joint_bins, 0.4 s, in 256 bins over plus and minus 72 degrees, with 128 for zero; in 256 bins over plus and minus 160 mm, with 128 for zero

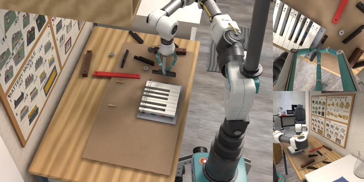R joints 109 78 -95 134 -83 94 -23, 330 -268 103, 0 -1 -100, -20 -98 1, 7, tips 0 -13 199, 5 6 198, -6 5 198. Torso joints 279. Base. Camera 419 1043 1513, 3 -64 -77, -100 -3 -1

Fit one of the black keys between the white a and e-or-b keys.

124 109 126 122 125 121 141 0 128 128 128 129 128 128 128 128 128 129 128 128 128
